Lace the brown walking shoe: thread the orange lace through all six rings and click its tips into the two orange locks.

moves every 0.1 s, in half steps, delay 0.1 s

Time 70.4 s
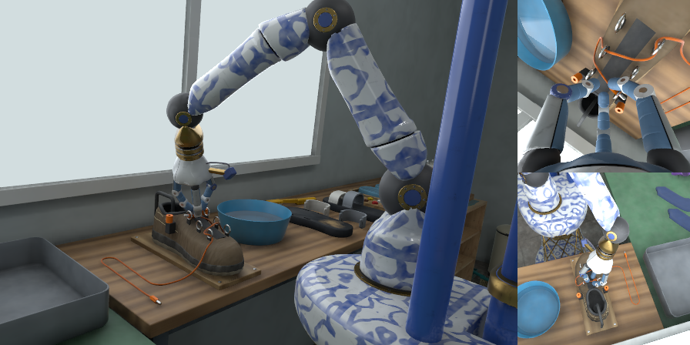C512 R472574498510592538430534437016t500484647i514508647m486508646e531472456

R491488491505476482500
R487498485506466472500
R483502479505456462500
R478504473505448452500
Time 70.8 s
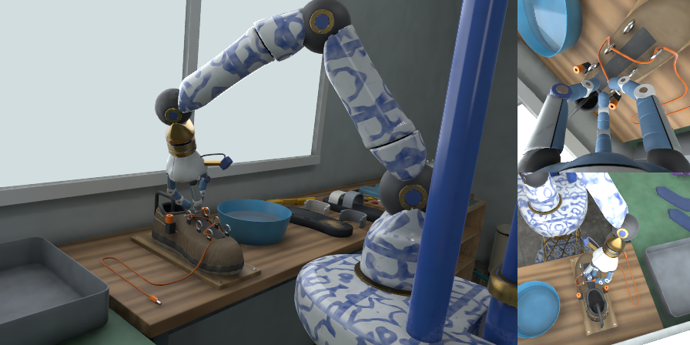C512 R470572495517589543451546426016t500484647i514508647m486508646e529473455

R474504472504444446500
R474504470502444442500
R478506473498448446500
R483506479497460454500
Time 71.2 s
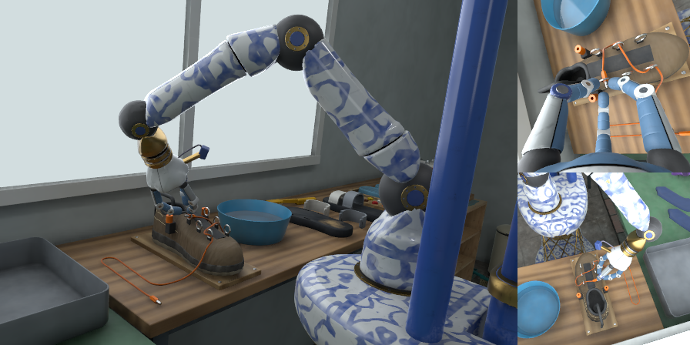C512 R465572489531578554505556417016t500484647i514508647m486508646e518482453

R489504487498472466500
R493504492498482476500
R500508500499488486500
R505516510
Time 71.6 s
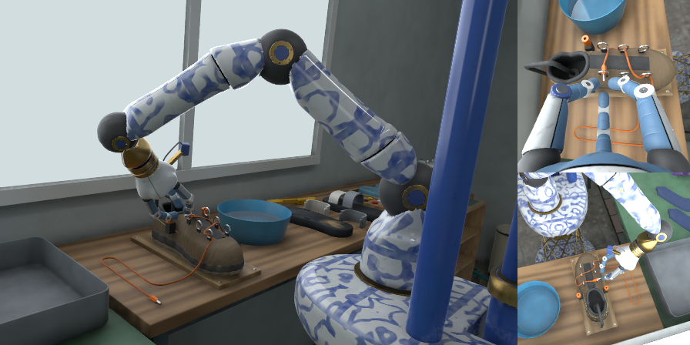C512 R463573487538571559533549419016t500484647i514508647m486508646e511489451

R507516514
R507508508
R502502502
hold
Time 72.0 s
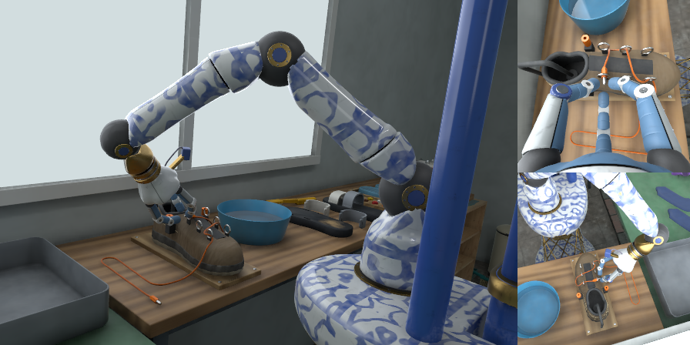C512 R465576489538571560534549420016t500484647i514508647m486508646e510490452

hold
R502508504493498492500
R502514506489496487500
R503516508491496491500
R505510508t500503500i497498499m502499500
